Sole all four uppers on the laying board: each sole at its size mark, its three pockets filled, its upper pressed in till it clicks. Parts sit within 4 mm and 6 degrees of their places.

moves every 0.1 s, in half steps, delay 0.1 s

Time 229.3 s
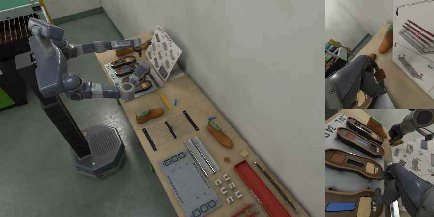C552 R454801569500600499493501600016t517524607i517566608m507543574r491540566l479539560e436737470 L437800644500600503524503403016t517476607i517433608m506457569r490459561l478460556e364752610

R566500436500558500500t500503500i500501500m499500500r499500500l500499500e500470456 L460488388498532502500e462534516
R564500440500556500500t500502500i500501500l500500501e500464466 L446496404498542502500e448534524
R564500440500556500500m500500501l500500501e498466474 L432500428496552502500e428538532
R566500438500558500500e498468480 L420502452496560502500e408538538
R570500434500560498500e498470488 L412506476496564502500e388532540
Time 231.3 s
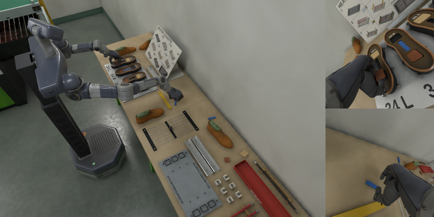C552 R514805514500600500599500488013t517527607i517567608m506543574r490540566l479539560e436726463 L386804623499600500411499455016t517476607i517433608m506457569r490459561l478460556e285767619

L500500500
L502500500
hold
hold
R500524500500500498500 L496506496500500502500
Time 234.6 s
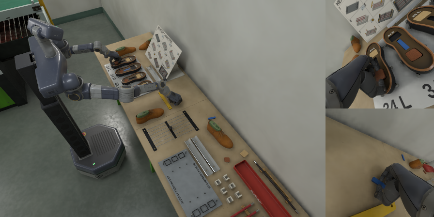C552 R514817514503600500599497488003t518533606i518559608m507543569r490541562l479540556e436733466 L386807622498600499411498454016t517476607i517433608m506457569r490459561l478460556e286768618

Lt500501500i500499500
Lt500503500i500498499
Lt500504500i500497499
Lt499504500i499496500
Lt499502500i499496500m500500502r500500502l500500501
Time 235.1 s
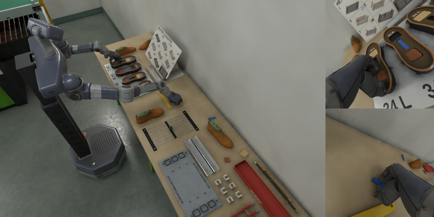C552 R514817514503600500599497488003t518533606i518559608m507543569r490541562l479540556e436733466 L386807622498600499411498454021t517479607i517430607m506457569r490459561l478460556e286768618

Lm500500504l500500502
R498498498 L498496498m500500504
R498486498 L498484498m500500503r500500502l500500502
R498470500e500478498 L498470500500500498500m500500502
R494452504500494500500e502464494 L498462498t501500500r500500502l500501501
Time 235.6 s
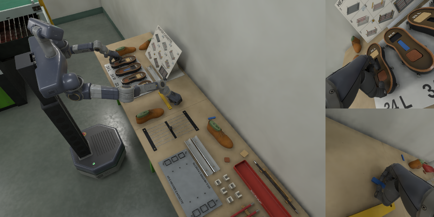C552 R514816514503600500599497488003t518533606i518559608m507543569r490541562l479540556e436733465 L386804623498600499411498454024t516481607i516426607m506457573r490459564l478460558e286768618

R480444510500486500500 L498462498502500496500r500501501
R452448528500470500500 L498476498r500501501
R428458548500452502500 Ll501500501
R416472558500440502500e494468468 L498498498
R414482558500438502500
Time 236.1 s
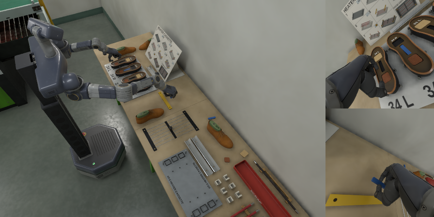C552 R503803522503600500599497516003t518533606i518559608m507543569r490541562l479540556e436722458 L386798622500600500411500454024t517481607i516426607m506457574r490460566l479461559e286765620

R412488558500440502500
R412490560500440502500
R414492560500438502500e498500492
R414494558500438502500e500502500
R414494558500440502500e502512504
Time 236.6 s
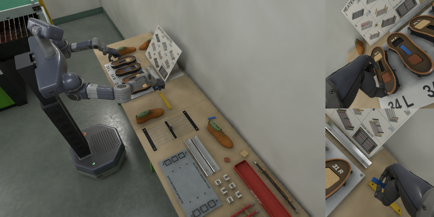C552 R479800539501600500573499568003t518533606i518559608m507543569r490541562l479540556e434718453 L386798622500600500411500454024t517481607i516426607m506457574r490460566l479460560e286765620

R412496560500440502500e504526508
R412496560500438502500e506532518
R414496558498438500500
R414496558498438500500
R414500558500440500500
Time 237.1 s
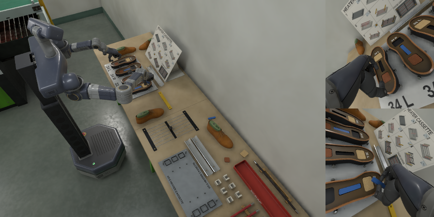C552 R456799555500600499524501597003t518533606i518559608m507543569r490541562l479540556e435724456 L386798623500600500411500454024t517481607i516426607m506457574r490460566l479460560e286765620

R414500558500440500500e504540552
R414502558498438500500e502532566
R416506556498440500500e498532572
R420512552500444500500e494534574
R442522538500458500500
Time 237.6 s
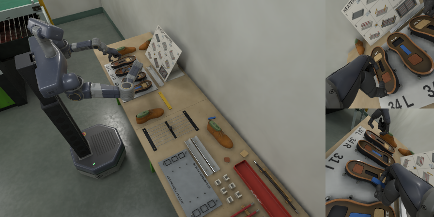C552 R433801572501600498468502595003t518533606i518559608m507543569r490541562l479540556e436734471 L386798623500600500411500454024t517481607i516426607m506457574r490460566l479460560e286765620

R464530520500476500500
R484520506500490500500
hold
R500498498
R500498498502500500500
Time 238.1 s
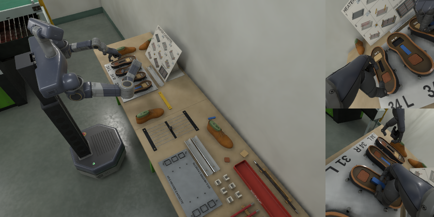C552 R426805576501600498453502588003t518533606i518559608m507543569r490541562l479540556e435740480 L386798623500600500411500454024t517481607i516426607m506457574r490460566l479460560e286765620

hold
hold
R498504498
R500508496
R500506496
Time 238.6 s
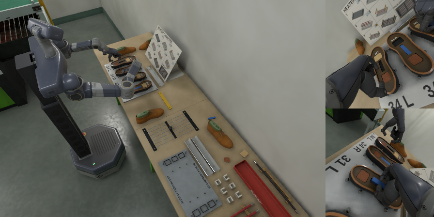C552 R426806576501600499453502588003t518533606i518559608m507543569r490541562l479540556e434740480 L386798623500600500411500454024t517481607i516426607m506457574r490460566l479460560e286766620

hold
hold
Rt499500500r500500499l500500499
R498498498t499500500i500499500l500500499
Rt500499500i500501500r500500501l500500501
Rt501498500i500502500r500500501l500500501
